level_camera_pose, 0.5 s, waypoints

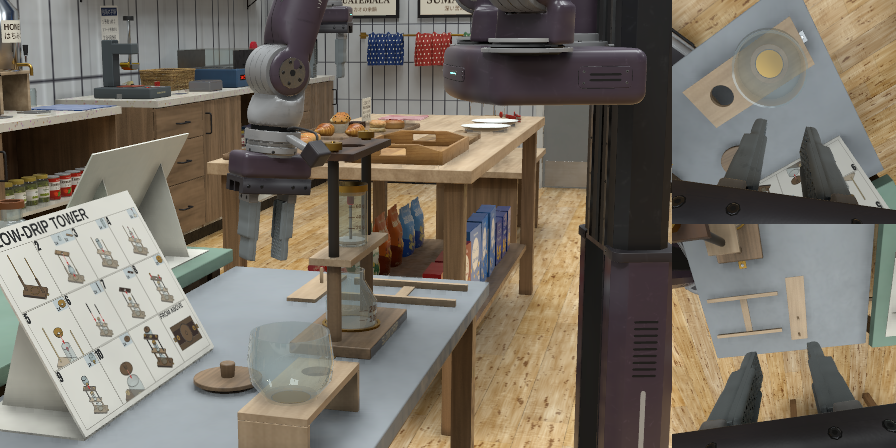R -19 79 2073, 0 100 0, -97 0 22, 44. L -93 272 1315, -9 99 -5, -86 -10 -50, 34. Base. Camera 527, 0 18 98, 100 1 0
R495520768500600500403500522044 L477568579491599495414490450034 B500500500

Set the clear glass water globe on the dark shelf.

L474585565489599492420486441034
